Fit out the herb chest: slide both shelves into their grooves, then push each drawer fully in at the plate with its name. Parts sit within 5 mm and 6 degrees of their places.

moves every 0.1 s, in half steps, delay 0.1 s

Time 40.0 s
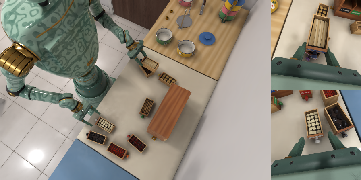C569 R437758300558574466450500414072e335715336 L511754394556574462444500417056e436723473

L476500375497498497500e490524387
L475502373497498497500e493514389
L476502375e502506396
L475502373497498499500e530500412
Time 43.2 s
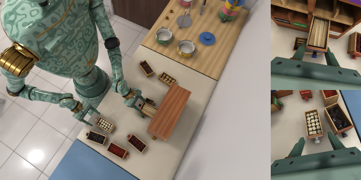C569 R438758300558574466450500414072e335715336 L509756318559573465448500414056e463716409

L530494484501500504500
L539494479
L544496475
L542498475
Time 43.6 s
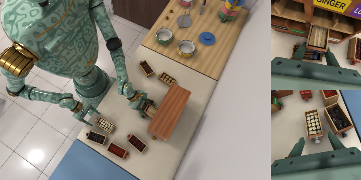C569 R438758300558574466450500414072e335715336 L516755313557575466448500414056e467712403

L535498480
L527498485
L518498492500500500512
L509498495
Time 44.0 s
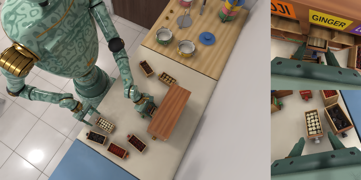C569 R438758300558574466450500414072e335715336 L523755309557575466448500415056e472705397

L504498499
hold
L499500503
L484500509
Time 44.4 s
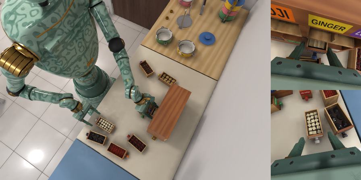C569 R438758300558574466450500414072e335715336 L524755309557575466448500414068e472704396

L468500519e490528528
L466500519
L476500516
L488500508
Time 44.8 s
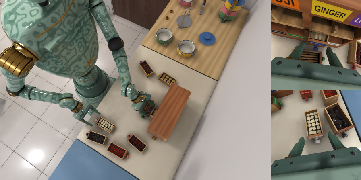C569 R438758300558574466450500414072e335715336 L518755312557575466448500414068e470708401

L494500502500500500460
L498500501
L502498499
L504498499
